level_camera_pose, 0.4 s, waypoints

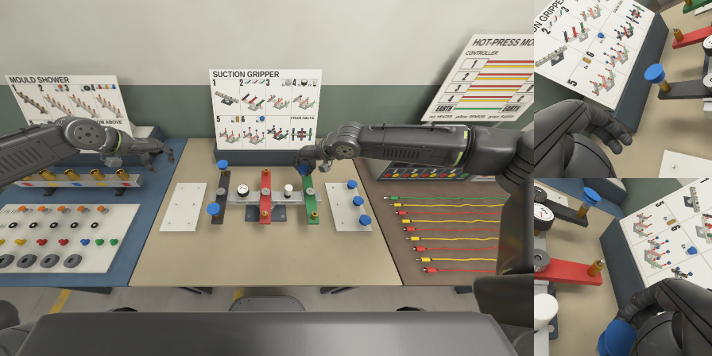R 125 467 398, 0 100 -1, -71 1 70, 24, tips 13 21 104, 20 57 105, 5 58 105, -8 36 47, -18 35 42. L -330 419 378, 0 100 0, -64 0 -77, 40, tips 13 -13 105, 20 -66 106, 5 -66 106, -8 -33 56, -18 -33 50. Base. Head 0 52. Camera 641, 0 79 61, 100 0 0
R531617350500600499429501570024t500500500i500500500m500500500r500500500l500500500 L417605344500600500436500423040t500500500i500500500m500500500r500500500l500500500 B500500500 E500500

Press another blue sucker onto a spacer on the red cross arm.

R506611356500600499429500570009t501513497i499493499m500492497r500499501 Lt500501500r500500499l501500499 E501499
